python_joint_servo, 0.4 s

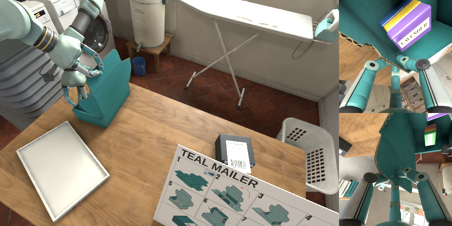R joints 107 28 -97 96 -108 67 106, 597 -14 1072, 41 42 -81, -63 77 7, 0, tips 0 -6 145, 8 6 145, -6 2 146. L joints 97 19 -116 113 -126 45 91, 461 -58 872, 20 -48 -85, 97 0 23, 0, tips 0 10 146, 4 -4 145, -5 -3 146. Torso joints 338. Base. Camera 962 -356 1466, -17 56 -81, 93 35 5
right.servo_j([1.876, 0.481, -1.692, 1.681, -1.889, 1.166, 1.849])
right.gripper.move(0.000)
right.move_thumb(0.000, -0.006, 0.145)
right.move_index(0.008, 0.006, 0.145)
right.move_middle(-0.006, 0.002, 0.146)
left.servo_j([1.693, 0.327, -2.027, 1.966, -2.198, 0.782, 1.593])
left.gripper.move(0.000)
left.move_thumb(0.000, 0.010, 0.146)
left.move_index(0.004, -0.004, 0.145)
left.move_middle(-0.005, -0.003, 0.146)
torso.move(0.338)
base.move(0.000, 0.000, 0.000)

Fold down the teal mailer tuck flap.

right.servo_j([1.864, 0.557, -1.758, 1.999, -2.360, 1.081, 2.244])
right.gripper.move(0.029)
right.move_thumb(0.000, 0.017, 0.129)
right.move_index(-0.019, -0.012, 0.121)
right.move_middle(0.023, -0.013, 0.119)
left.servo_j([1.684, 0.322, -2.033, 1.958, -2.203, 0.785, 1.596])
left.gripper.move(0.031)
left.move_thumb(0.000, -0.015, 0.129)
left.move_index(-0.023, 0.014, 0.119)
left.move_middle(0.025, 0.015, 0.118)
